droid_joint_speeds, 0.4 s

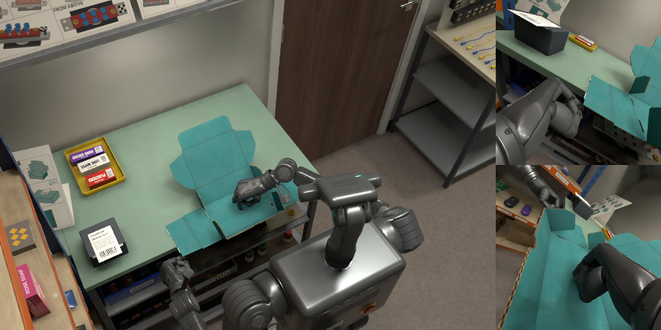R joints 36 22 -43 87 71 -58 -42, 473 -6 875, 8 25 -97, 27 93 26, 0, tips 21 44 80, 17 48 124, 6 44 74, -10 40 66, -22 39 59. L joints -22 16 7 112 40 -26 46, 402 252 841, 55 -67 -50, -78 -63 0, 0, tips 21 -44 80, 17 -48 124, 6 -44 75, -10 -40 66, -22 -39 60. Torso joints 359. Base. Camera -396 459 2360, 54 -30 -78, -47 -88 2

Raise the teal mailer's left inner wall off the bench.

[0.00, 0.00, 0.00, 0.01, 0.00, -0.01, 0.01, 1.00, 0.000, 0.000, 0.000, 0.003, -0.004, -0.002, 0.000, 0.000, 0.000, 0.000, 0.000, 0.000, 0.000, 0.000, 0.000, 0.09, -0.10, -0.01, 0.50, -0.47, -0.52, 0.45, 1.00, 0.000, 0.000, 0.000, 0.000, 0.000, 0.000, 0.000, 0.000, 0.000, 0.000, 0.000, 0.000, 0.000, 0.000, 0.000, -0.003, 0.000, 0.000, 0.000]
